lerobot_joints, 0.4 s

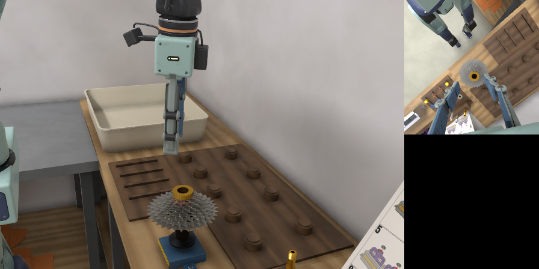R joints -49 27 -87 116 31 68 155, 381 -131 282, -2 3 -100, 44 90 2, 65. Torso joints 436. Base. Camera 171 -753 574, 36 84 -41, 93 -38 3
{"j1.pos": -49.5, "j2.pos": 27.4, "j3.pos": -87.1, "j4.pos": 116.3, "j5.pos": 30.7, "j6.pos": 67.9, "j7.pos": 154.9, "grip.pos": 47, "t1.pos": 435.8, "forward.pos": 0.0, "left.pos": 0.0, "turn_left.pos": 0.0}

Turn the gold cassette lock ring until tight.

{"done": true}
